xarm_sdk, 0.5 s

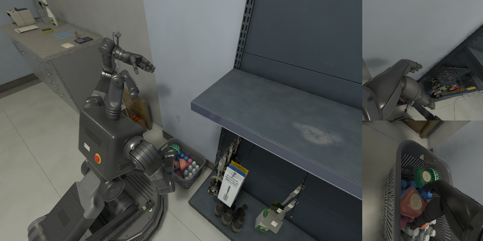R 472 -37 210, 10 -24 -97, 60 79 -13, 96, tips 15 -12 123, 21 106 124, 4 106 125, -13 107 122, -28 104 102. L 446 80 1037, -10 -86 -51, -97 -3 23, 96, tips 15 12 123, 21 -106 124, 4 -106 125, -13 -107 122, -28 -104 102. Camera -73 -642 1501, 52 48 -70, 65 -76 -3
right.set_servo_cartesian([472.5, -37.3, 210.5, -172.5, 12.9, 144.3])
right.set_gripper_position(850)
right.move_thumb(15.0, -12.0, 123.1)
right.move_index(21.1, 105.7, 124.2)
right.move_middle(4.0, 106.3, 125.3)
right.move_ring(-12.5, 106.7, 121.6)
right.move_little(-28.1, 104.4, 102.2)
left.set_servo_cartesian([446.5, 80.4, 1036.6, 155.3, -56.1, -67.6])
left.set_gripper_position(850)
left.move_thumb(15.0, 12.0, 123.1)
left.move_index(21.1, -105.6, 124.2)
left.move_middle(4.0, -106.2, 125.3)
left.move_ring(-12.6, -106.9, 121.5)
left.move_little(-28.2, -104.4, 102.2)

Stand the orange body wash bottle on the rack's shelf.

right.set_servo_cartesian([478.9, -48.7, 162.3, -172.7, 13.0, 144.2])
right.move_thumb(14.9, -12.0, 123.1)
right.move_ring(-12.6, 106.7, 121.6)
left.set_servo_cartesian([446.6, 80.4, 1036.1, 155.2, -56.2, -67.6])
